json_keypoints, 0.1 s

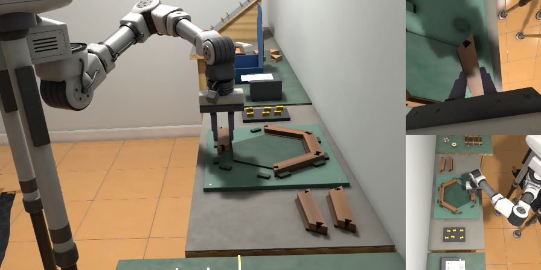R 554 -240 883, 0 0 -100, -81 59 0, 29. Camera -61 -1130 1327, 49 79 -38, 83 -55 -7
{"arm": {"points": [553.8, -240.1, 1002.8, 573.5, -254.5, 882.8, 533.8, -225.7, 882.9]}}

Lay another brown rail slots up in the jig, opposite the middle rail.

{"arm": {"points": [553.3, -241.0, 995.8, 568.6, -252.1, 875.8, 537.8, -229.7, 875.8]}}
